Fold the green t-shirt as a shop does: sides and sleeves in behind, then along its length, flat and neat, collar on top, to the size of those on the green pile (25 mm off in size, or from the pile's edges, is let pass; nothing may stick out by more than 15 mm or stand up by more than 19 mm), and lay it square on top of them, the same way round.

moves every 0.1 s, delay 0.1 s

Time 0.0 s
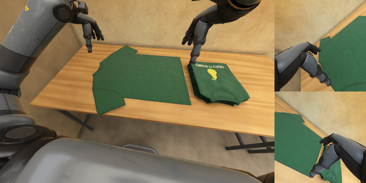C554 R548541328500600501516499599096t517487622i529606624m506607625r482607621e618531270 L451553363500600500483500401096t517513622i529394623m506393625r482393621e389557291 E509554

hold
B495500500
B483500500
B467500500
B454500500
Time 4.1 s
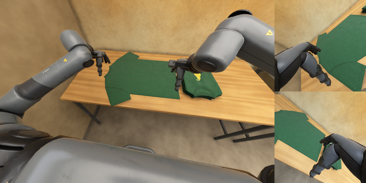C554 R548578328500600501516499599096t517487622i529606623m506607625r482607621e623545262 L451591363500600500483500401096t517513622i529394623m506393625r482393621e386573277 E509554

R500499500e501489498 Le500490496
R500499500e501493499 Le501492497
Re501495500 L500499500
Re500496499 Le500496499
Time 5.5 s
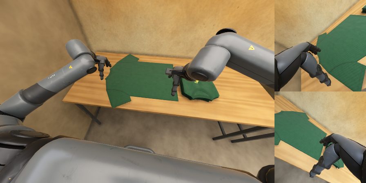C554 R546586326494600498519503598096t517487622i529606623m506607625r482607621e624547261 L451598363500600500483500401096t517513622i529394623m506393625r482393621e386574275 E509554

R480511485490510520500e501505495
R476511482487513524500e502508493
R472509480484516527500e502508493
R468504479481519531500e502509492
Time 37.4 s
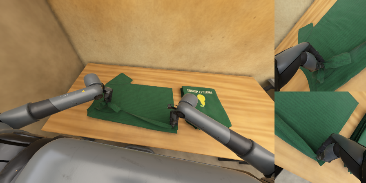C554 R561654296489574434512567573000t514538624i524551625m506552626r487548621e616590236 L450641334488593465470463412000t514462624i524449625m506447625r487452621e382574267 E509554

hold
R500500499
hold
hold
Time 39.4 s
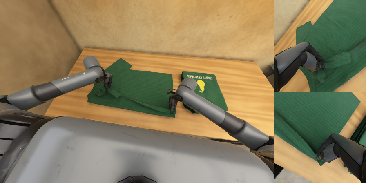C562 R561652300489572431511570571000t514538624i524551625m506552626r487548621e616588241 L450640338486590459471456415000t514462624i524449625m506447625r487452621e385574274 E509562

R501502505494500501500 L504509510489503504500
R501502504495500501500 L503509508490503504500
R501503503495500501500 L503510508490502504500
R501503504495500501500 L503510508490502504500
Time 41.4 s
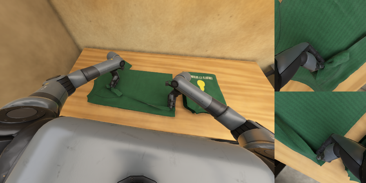C562 R561656305486550415508586550000t514538624i524551625m506552626r487548621e609592254 L453656347463550422479413455000t514462624i524449625m506448625r487452621e416585303 E509562

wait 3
Rt509543476 Li498525487
Rt507533483i499483491m500491494r500504501 Lt507468484i499517492m500508495r500496500
R500499500t504510495i500501499m500504498r499508500 Lt504490495i500499498m500496498r499489501
Rt503491499i501515501m500513500r498521502 L500499500t503509500i501486501m500487500r499486500
Rt503487500i501515500m500514500r499516501 L500499500500500499500t503513500i501486500m500487500r499486499
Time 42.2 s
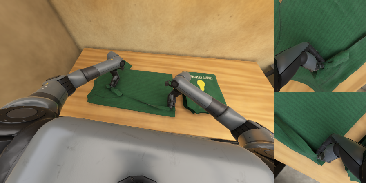C562 R561656304486550415508586550000t514539624i524552625m506554625r487551621e609592254 L453656347463550422479413455000t514461623i524448625m506446625r487448622e416585303 E509562

R500499500499500500500t502484501i501515499m500511500r499510499 Lt502515501i501485499m500489500r499490499
Rt500492500i501506499m500504499 L500499500t500507500i501494499m500496500
R500499501t500498500i500501500m500501500 Li500498500
Lt500499500
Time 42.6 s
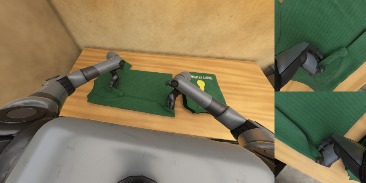C562 R561656305486550414508587549026t517526623i526569624m506567624r486567621e608592255 L453655347463550422478414455026t517474623i525432624m506433624r486433621e416585303 E509562

R500499501m500501501 Li500501500
R500499502 L501499502501500500500
R501499504501499500500 L502499504
R501499506 L504499507501500499500
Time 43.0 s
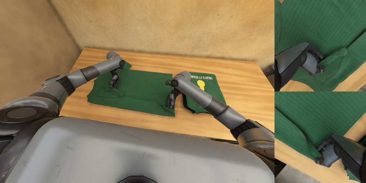C562 R561655305486550414508587549025t517526624i525567625m506568625r486567621e608592255 L453655347463551422478414454025t517474623i525433625m506433625r486433621e416585303 E509562

R501499509501500500500m500499500 L505499509501500499500
R502499511502500500500 L505499511
R503499512 L505499512501500500500
R502499513501500500500 L505498512
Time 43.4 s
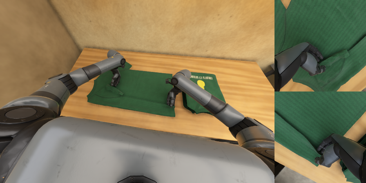C562 R562655309487551415508586551025t517526624i525567625m506567625r486567621e608592257 L455655351464552422478414453024t517474623i525433624m506433625r486433621e419585305 E509562

R502498513502500500500 L505498512502500499500
R502497512504500499500 L505497512504500498500
R502495512506500499500 L503495512506500497500
R501493511507500499500 L503493512507500497500
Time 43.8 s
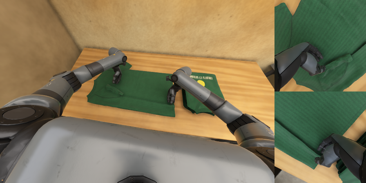C562 R563654314487554417508584554025t517526624i525567625m506567625r486567621e606591260 L457654357465555424477416450024t517474623i525433624m506433625r486433621e423584307 E509562

R501492512508500499500 L503492512507500497500
R502490513508500499500 L503490513507500497500
R503489513507501499500 L503489513507500497500
R503488514507501499500 L503488514507500497500
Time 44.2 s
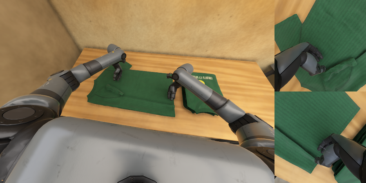C562 R564651320488564424509577563025t517526624i525567625m506567625r486567621e608590261 L459651363468564430473423442024t517474623i525433624m506433625r486433621e421582308 E509562

R502488513507500499500 L503488513506500497500
R501492508 L501492508
R500497503 L501498502501500499500
L501500500
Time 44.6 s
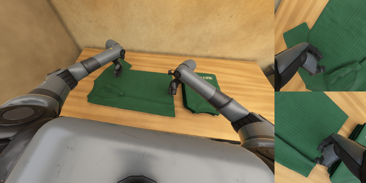C562 R565647326489570430511571569025t517526624i525567625m506567625r486567621e609589261 L460646368470571436470429436024t517474623i525433624m506433625r486433621e420581308 E509562

L500500500
R500500501501500499500t499498500i500502500m500503500r500503500 L499500499501500500500t500498500i500502500m500503500r500502500
R501497508504500499500t499493500i501508500m500508500r499508500 L495499492504501498500t500496500m500501500r500503500
R502493516508500499500 L491497485508501496500t501484496i499509498m500505499
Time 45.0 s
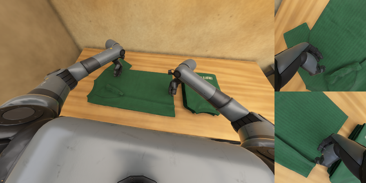C562 R565647326489571430511571570025t517526624i525568625m506567625r486568621e609589261 L460646368471571437469430435023t517473623i525433624m506433625r486433621e419581308 E509562

R503492520510500498500t500495500 L489496482510501495500t500498500i500501500m500501500e464499475
R502493520510500498500i500501500 L489496482510502495500t501489496i499507498m500505498
R503495521509500499500 L490498483510502495500t499507502i500497501m500499500
R503496521509500499500 L491498484510501495500m500499501
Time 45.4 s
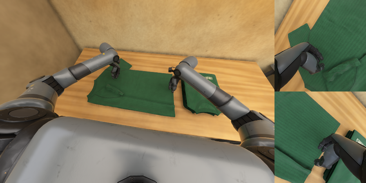C562 R566644335491579440513561578039t517519624i526575625m506575625r485575621e609588263 L456645361474581448463442427010t517464622i525439624m506437624r486436621e405581298 E509562

R503497521510500498500 L491498484509501495500m500498501
R503498520510500498500 L491499485509501495500
R503498520510500499500 L492499486510501495500
R503498521510500499500 L492499486510502495500
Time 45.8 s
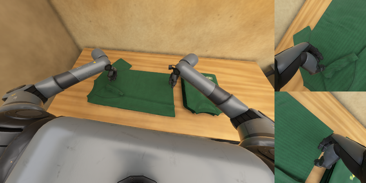C562 R567643344493587452514549586039t517519624i526575625m506575625r485575621e608587264 L452645355480590462458457420018t516470624i525436624m506436624r486436621e393579285 E509562

R503499521510500498500 L493500487510502495500
R503499521509500498500 L493500488510501495500
R503500522509500498500 L493501488508501496500
R504501521510500499500 L494503489507501496500
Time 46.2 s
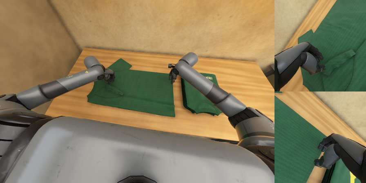C562 R569642354495593465515536592039t517519624i526575625m506575625r485575621e607588266 L449645350487596477453473416018t516470624i525436624m506436624r486436621e385576273 E509562

R503502521510500499500 L495505490507501496500
R504504521509500499500e497500504 L495506490507501496500
R504505521509500499500e497500505 L495507490507501496500
R503505522510501498500 L495509490507501496500
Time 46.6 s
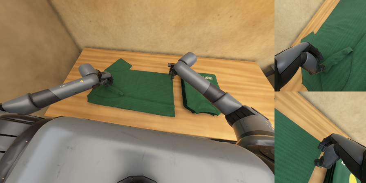C562 R571644364497598478515522596039t517519624i526575625m506575625r485575621e605588268 L447647346492599488450486414018t516470624i525436624m506436624r486436621e382574264 E509562

R502506522510501498500 L495511491507501496500
R503507521509500499500 L495512492507501496500
R504508521509500499500 L496512492507500496500
R504508520509500499500 L497512493506500496500
